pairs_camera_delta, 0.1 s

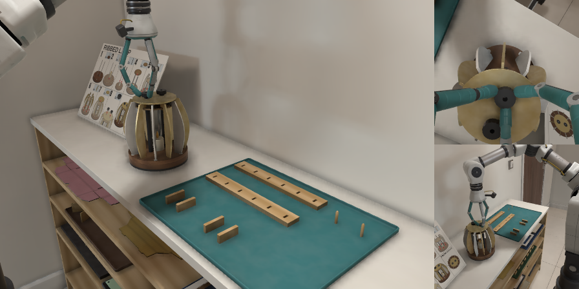R -193 -141 1033, 1 92 39, -61 -30 73, 22, tips 0 -19 199, 14 9 199, -15 8 199. Base. Camera 478, -1 -92 -39

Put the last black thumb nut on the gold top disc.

position x=+0 y=+0 z=+0 rotation rx=-0.1 ry=-15.2 rz=-6.4 grip=+3 thumb thumb_x=+0 thumb_y=-2 thumb_z=+0 index index_x=+2 index_y=+1 index_z=+0 middle middle_x=+0 middle_y=+1 middle_z=+0 | base forward=+0 left=+0 turn_left=+0.0
